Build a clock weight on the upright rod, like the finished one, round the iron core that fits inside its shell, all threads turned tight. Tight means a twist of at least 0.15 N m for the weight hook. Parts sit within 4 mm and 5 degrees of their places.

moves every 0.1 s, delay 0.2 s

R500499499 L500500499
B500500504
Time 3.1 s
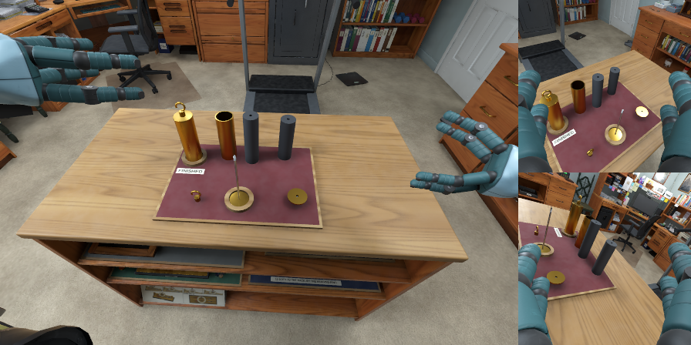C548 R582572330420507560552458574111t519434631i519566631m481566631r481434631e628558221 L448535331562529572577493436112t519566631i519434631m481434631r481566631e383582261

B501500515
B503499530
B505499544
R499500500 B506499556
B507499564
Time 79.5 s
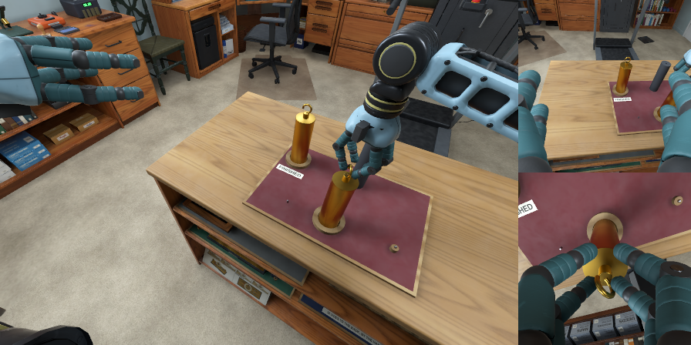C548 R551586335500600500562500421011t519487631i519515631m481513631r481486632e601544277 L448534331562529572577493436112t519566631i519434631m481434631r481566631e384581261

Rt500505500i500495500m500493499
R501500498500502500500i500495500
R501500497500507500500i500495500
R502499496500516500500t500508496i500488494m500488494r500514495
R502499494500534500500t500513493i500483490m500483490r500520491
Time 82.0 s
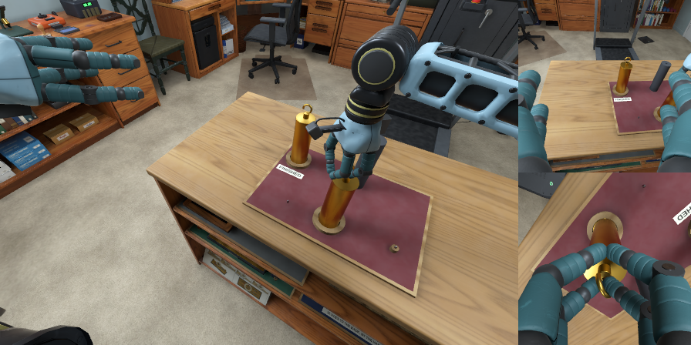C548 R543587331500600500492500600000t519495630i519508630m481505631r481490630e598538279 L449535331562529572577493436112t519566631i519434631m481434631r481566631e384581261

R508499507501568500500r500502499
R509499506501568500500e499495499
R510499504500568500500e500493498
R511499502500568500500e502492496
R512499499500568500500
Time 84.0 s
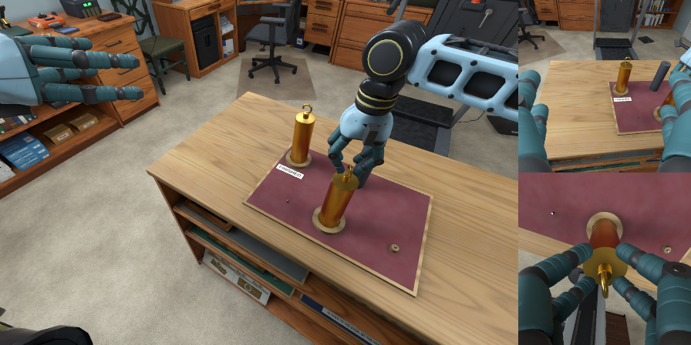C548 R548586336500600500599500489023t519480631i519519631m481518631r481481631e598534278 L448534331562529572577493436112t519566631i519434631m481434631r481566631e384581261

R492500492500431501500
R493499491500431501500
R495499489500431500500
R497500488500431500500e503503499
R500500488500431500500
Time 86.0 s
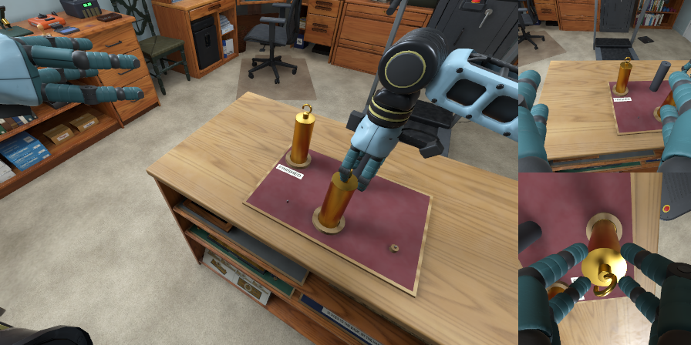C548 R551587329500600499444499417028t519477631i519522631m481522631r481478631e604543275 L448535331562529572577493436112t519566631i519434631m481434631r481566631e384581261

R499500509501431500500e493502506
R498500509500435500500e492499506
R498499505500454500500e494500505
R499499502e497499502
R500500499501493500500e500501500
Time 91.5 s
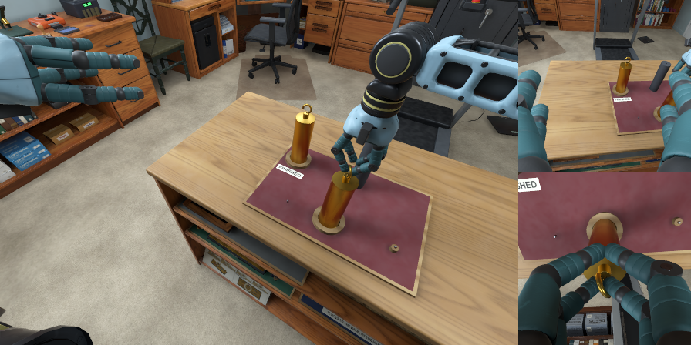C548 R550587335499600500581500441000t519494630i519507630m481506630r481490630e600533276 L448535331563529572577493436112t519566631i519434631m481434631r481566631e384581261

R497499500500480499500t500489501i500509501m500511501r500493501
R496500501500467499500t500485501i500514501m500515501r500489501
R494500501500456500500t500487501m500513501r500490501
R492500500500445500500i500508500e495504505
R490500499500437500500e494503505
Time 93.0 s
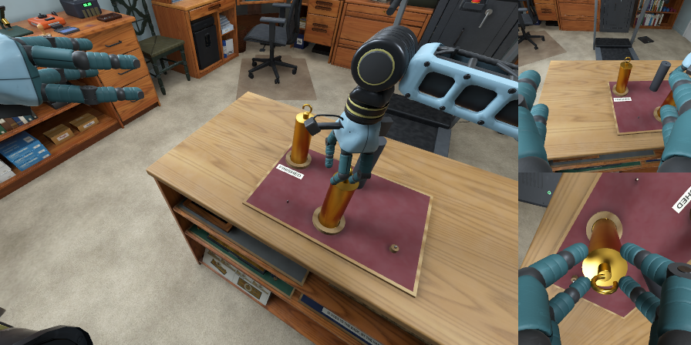C548 R543587331500600500485500599028t519478632i519522631m481522631r481478631e598538278 L448535331563529572577493436112t519566631i519434631m481434631r481566631e384581261

R508500491499430500500e508506495
R510499493499434500500e507507496
R508499496500453500500e505504497
R504500497
hold
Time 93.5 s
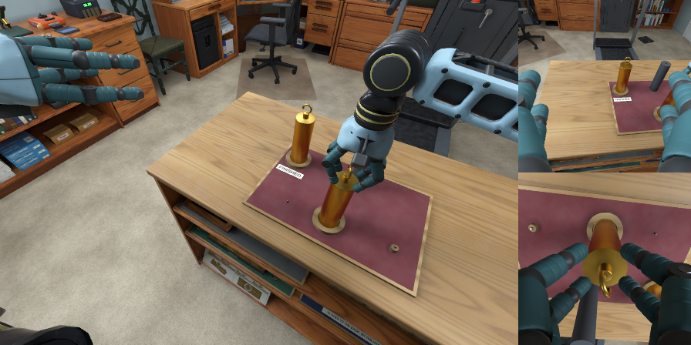C548 R546587327500600500407500536028t519478632i519522631m481522631r481478631e602540276 L448535331563529572577493436112t519566631i519434631m481434631r481566631e384581261

hold
R500499499500500500500
R501499499
hold
Rt500506500i500495500m500494500r500505500
hold
R500500498t500506500i500495500m500494500r500505500
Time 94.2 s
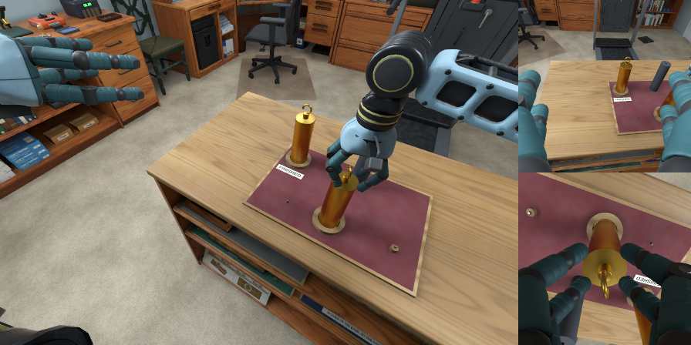C548 R546587327500600500403500524028t519478632i519522631m481522631r481478631e603541276 L448535331562529572577493436112t519566631i519434631m481434631r481566631e384582261

Rt500506500i500495500m500494500r500505500
Rt500506500i500495500m500494500r500505500
Rt500506500i500495500m500494500r500505500
Rt500506500i500495500m500494500r500505500
Rt500506500i500495500m500494500r500505500
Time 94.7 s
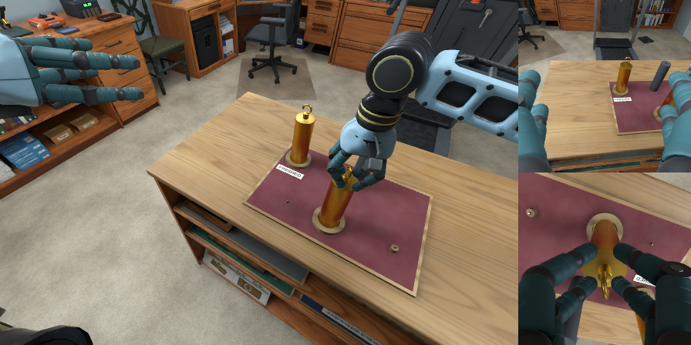C548 R546587327500600500403500524011t519487632i519515631m481513631r481485631e603541276 L448535331562529572577493436112t519566631i519434631m481434631r481566631e384582261

Rt500505500i500495500m500494500r500505500
Ri500495500r500505500
Rt500502499i500499499m500498499r500501499
Rt500509495i500487494m500487493r500513494
Rt500505497i500494497m500493497r500506497
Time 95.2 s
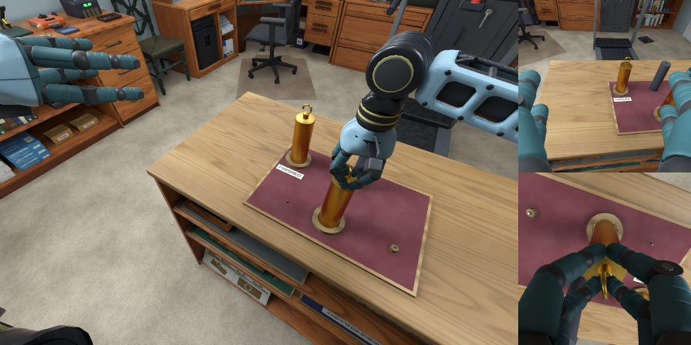C548 R546587327500600500403500524000t519495632i519508632m481506632r481492632e603541276 L448535331562529572577493436112t519566631i519434631m481434631r481566631e384582261

Rt500503499
R501499499500502500500t500504499r500505498
R500499499500508500500t500504499
R498499500500518500500t500503498i500495498m500495497r500505498
R496500501500534500500t500504498
R494500503500549500500m500495498e494497504
R494500505500559500500i500495498m500495498r500504498e492495505
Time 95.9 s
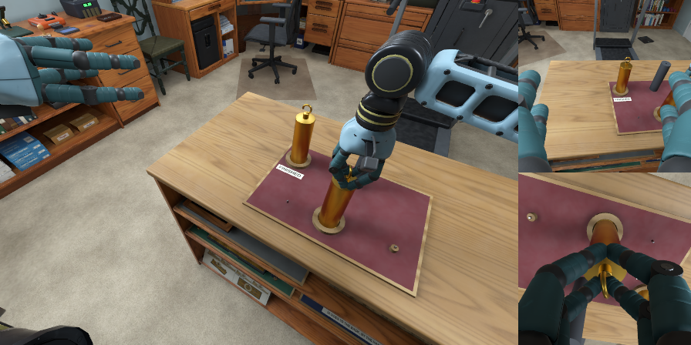C548 R546587327500600500406500533000t519496631i519508631m481505631r481493631e602541276 L448535331562529572577493436112t519566631i519434631m481434631r481566631e384582261

R494499507501563500500t500503499e491493505
R496499508501563500500e491493505
R498499508501563500500i500496498
R500500509500563500500
R502500509500564500500
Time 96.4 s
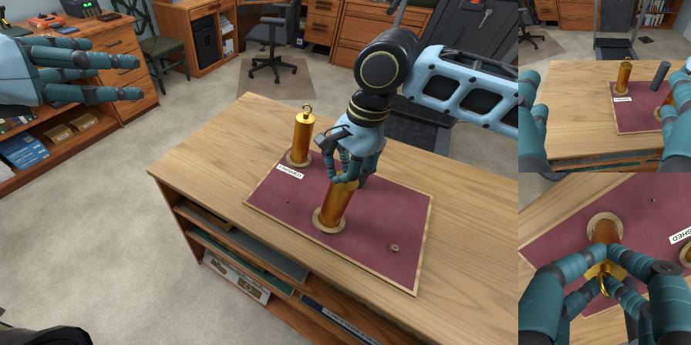C548 R543587330501600500463500593000t519496631i519508631m481505631r481492631e599538278 L448535331562529572577493436112t519566631i519434631m481434631r481566631e384581261

R504499508501564500500e496497502
R506499507501564500500e498495500
R507499506501563500500e499494499
R509499505501563500500t500501498r500505498e500494498
R510499503501563500500i500496498e501495498
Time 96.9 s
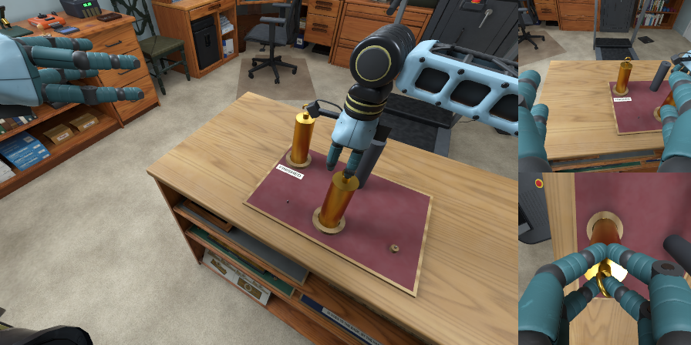C548 R544587334500600500556500583000t519496631i519509631m481505631r481492631e597537279 L448535331562529572577493436112t519566631i519434631m481434631r481566631e384582261

R511499502501563500500e503497497
R510499500500557500500e503497497
R509499498500551500500r500506498e503496497
R507499497500542500500m500494498e503497497
R506499497500536500500e503498497
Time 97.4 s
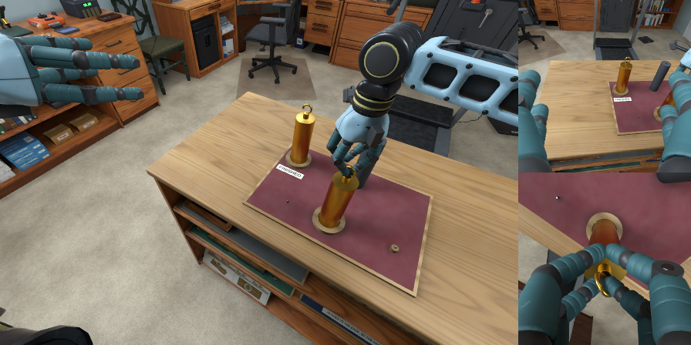C548 R548587336500600500600500502000t519495630i519508630m481506631r481491631e598535278 L448535331563529572577493436112t519566631i519434631m481434631r481566631e384581261

R505500497500529500500e501496498
R504500497500523500500m500493497e501497498
R503500498501515500500
hold
hold
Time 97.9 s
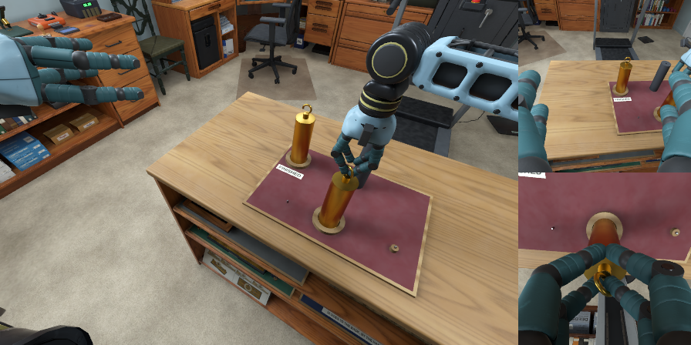C548 R550587336500600500587500451000t519495630i519508630m481506632r481491631e599533277 L448535331563529572577493436112t519566631i519434631m481434631r481566631e384581261

hold
R500500499500493499500i500498499
R498500500499485499500t500492502i500507501m500504500r500497500
R497499500499478499500t500473503i500524502m500523501r500479501
R497499500500476500500t500465501i500534501m500535500r500467500
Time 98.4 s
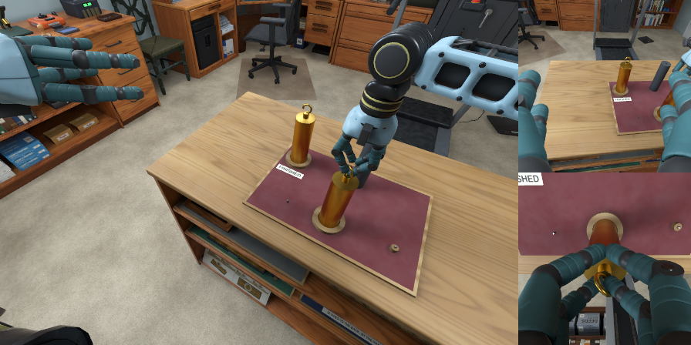C548 R550587336500600500585500448000t519495630i519508630m481506632r481491631e599533276 L448534331563529572577493436112t519566631i519434631m481434631r481566631e384581261

R497499500500475500500t500471499i500529500m500532499r500469500
R497500500500475500500r500482499
R497500499500477500500r500492499
R497499499500480500500i500503499m500503499
R498495499500487500500
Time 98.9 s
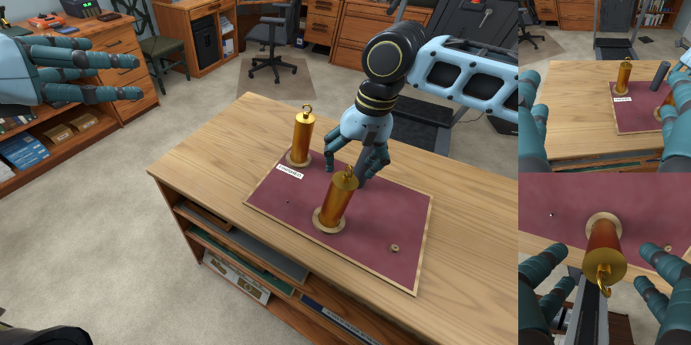C548 R548587336501600499598499481067t519458632i519541632m481540632r481460632e598534278 L448534331562529572577493436112t519566631i519434631m481434631r481566631e383581261

R500489499
R501481498501498501500t500501500i500499500
R501474497501499501500e498486497
R502470491504497500500e504484492
R502469485507494499500
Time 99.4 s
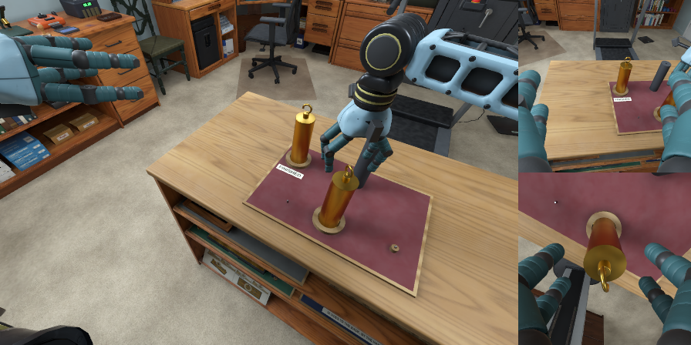C548 R547584336501600500600499500071t519456631i519544631m481543631r481457631e597534278 L448534331562529572577493436112t519566631i519434631m481434631r481566631e384581261

R503472478510490499500
R503477474512487499500
R504480473513486499500
R504481472514486498500
R504481472514487498500
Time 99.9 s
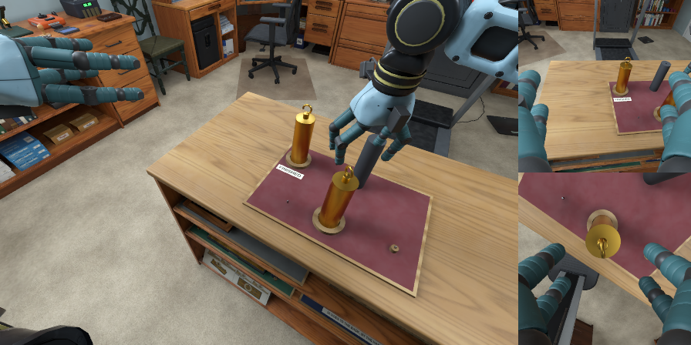C548 R548571330501599511599498511070t519457631i519543631m481543631r481457631e603528272 L448535331563529572577493436112t519566631i519434631m481434631r481566631e384582261

R503482472513487499500
R503483474511488499500
R503485478510489499500
R503488482508491499500
R502491486506493499500
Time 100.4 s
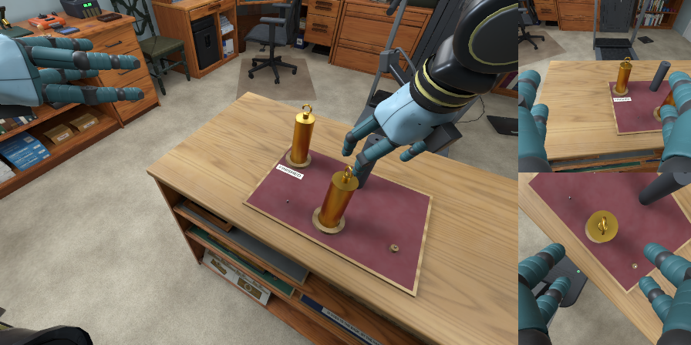C548 R549563319499595532595491530070t519457631i519543631m481543631r481457631e612527260 L448535331563529572577493436112t519566631i519434631m481434631r481566631e384582261

R502495491
R501498495501498500500
hold
R500500499
hold
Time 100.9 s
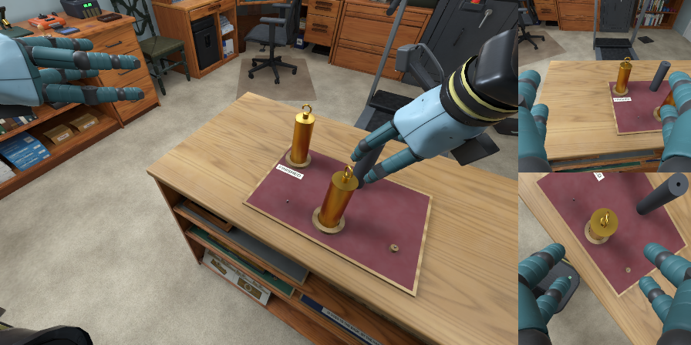C548 R550560314497592540591487538070t519457631i519543631m481543631r481457631e616528255 L448535331563529572577493436112t519566631i519434631m481434631r481566631e384582261

hold
hold
hold
hold
hold
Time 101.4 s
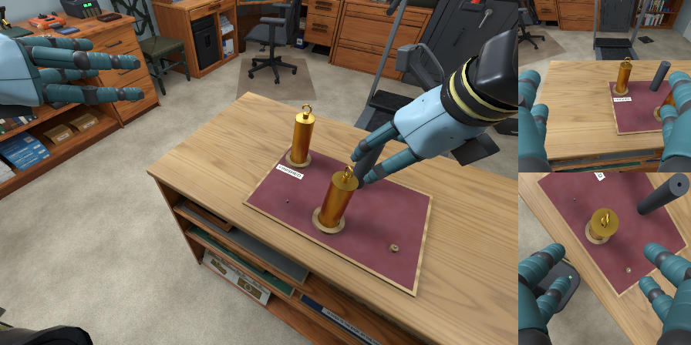C548 R550560314496592540591487538070t519457631i519543631m481543631r481457631e616528255 L448535331562529572577493436112t519566631i519434631m481434631r481566631e384582261

hold
hold
hold
hold
hold
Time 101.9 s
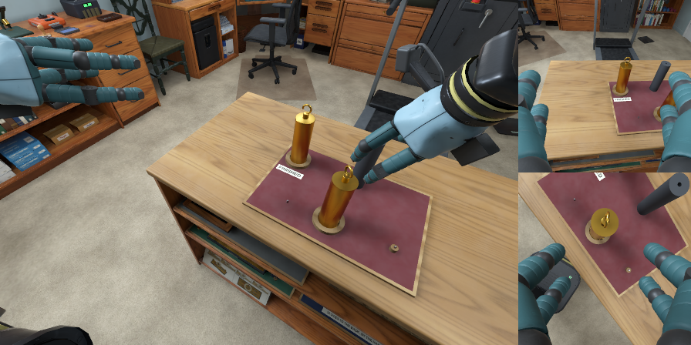C548 R550560314496592540591487538070t519457631i519543631m481543631r481457631e616528255 L448535331562529572577493436112t519566631i519434631m481434631r481566631e384582261

done
